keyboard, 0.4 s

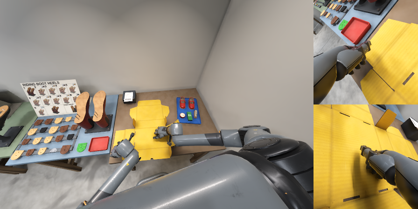R 49 799 307, 13 99 -7, -83 15 54, 0, tips 67 95 80, 27 81 105, 6 83 108, -16 79 106. L -225 769 188, 20 98 -4, 96 -20 -17, 0, tips 67 -95 79, 27 -81 105, 6 -85 110, -16 -79 106. Base. Head -17 52. Camera 806, 0 78 62, 100 0 0

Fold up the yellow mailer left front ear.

L> d1 f5
